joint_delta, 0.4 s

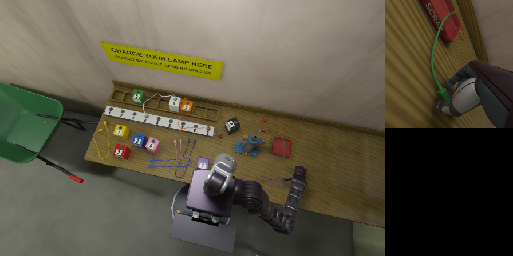R joints -25 43 20 86 31 -35 -11, 323 -542 14, -3 -39 -92, 100 -8 0, 17, tips 13 19 105, 12 60 105, 6 36 62, -9 34 55, -18 34 49. Torso joints 814. Base. Camera -49 38 1387, 36 10 -93, 22 -97 -1

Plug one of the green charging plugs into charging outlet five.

R547365525543161483520499t500500500i500500500m500501499r500499500l500499501
